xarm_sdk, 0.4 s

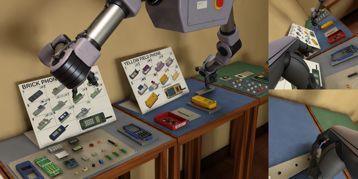R 385 -611 23, 0 0 -100, 63 -78 0, 1, tips 15 34 108, 22 57 110, 5 43 68, -11 40 59, -27 38 55. L 320 281 269, 0 -17 -98, -18 97 -17, 96, tips 15 12 123, 26 -105 124, 5 -106 125, -16 -106 122, -40 -102 103. Base. Camera -832 924 767, 73 -58 -36, -63 -78 -3
right.set_servo_cartesian([385.0, -611.3, 23.4, 179.8, 0.0, 38.8])
right.set_gripper_position(12)
right.move_thumb(14.9, 33.8, 107.7)
right.move_index(21.7, 56.9, 110.0)
right.move_middle(5.0, 43.4, 67.6)
right.move_ring(-11.4, 40.0, 59.4)
right.move_little(-27.1, 37.6, 54.8)
left.set_servo_cartesian([319.8, 281.1, 269.1, -170.2, -1.9, -170.0])
left.set_gripper_position(850)
left.move_thumb(15.0, 12.0, 123.1)
left.move_index(25.9, -105.5, 124.4)
left.move_middle(5.0, -106.2, 125.3)
left.move_ring(-16.1, -106.3, 121.7)
left.move_little(-39.7, -102.1, 103.2)
base.move(0.0, 0.0, 0.0)

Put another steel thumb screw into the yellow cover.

right.set_servo_cartesian([370.2, -569.8, 67.4, 179.8, 0.0, 38.9])
right.set_gripper_position(0)
right.move_thumb(16.2, 40.1, 105.2)
right.move_index(21.3, 49.5, 105.0)
right.move_middle(5.0, 43.4, 63.6)
right.move_ring(-11.5, 41.5, 56.4)
right.move_little(-27.2, 38.7, 52.1)
left.set_servo_cartesian([319.6, 280.9, 269.0, -170.2, -1.9, -170.0])
